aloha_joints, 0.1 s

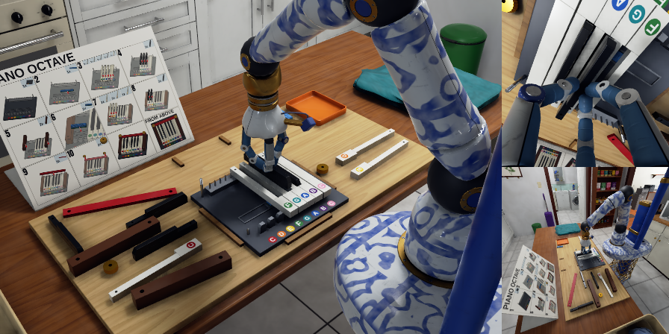R joints -51 24 -46 116 19 48 -95, 445 77 93, 0 -6 -100, -1 100 -6, 7, tips 0 -17 147, 5 5 145, -9 6 144. Torso joints 477. Base. Camera -248 689 765, 62 -51 -59, -64 -76 -2
[-0.896, 0.424, -0.794, 2.029, 0.328, 0.845, -1.662, 0.05, 0.000, -0.017, 0.147, 0.005, 0.005, 0.145, -0.009, 0.006, 0.144, 0.477, 0.000, 0.000, 0.000]

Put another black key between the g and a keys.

[-0.894, 0.425, -0.793, 2.029, 0.330, 0.847, -1.661, 0.00, 0.000, -0.010, 0.143, 0.000, 0.000, 0.142, -0.006, 0.003, 0.143, 0.477, 0.000, 0.000, 0.000]
